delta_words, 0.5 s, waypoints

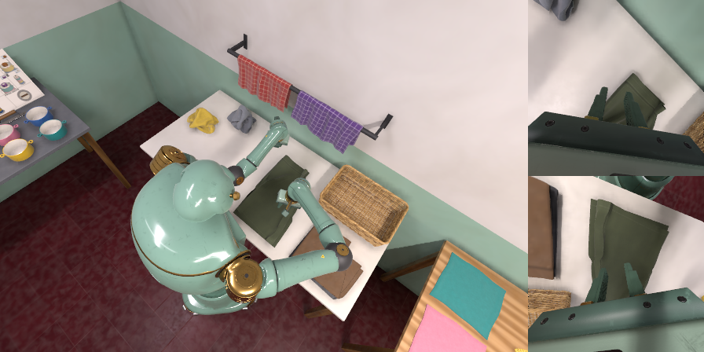R 154 1091 491, -17 98 9, -96 -19 20, 30. L 132 1095 855, 6 94 34, 98 0 -18, 30. Base. Camera 1288, 5 86 51, 100 -6 0

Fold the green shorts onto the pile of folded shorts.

R right 0 L right 0 B507474625
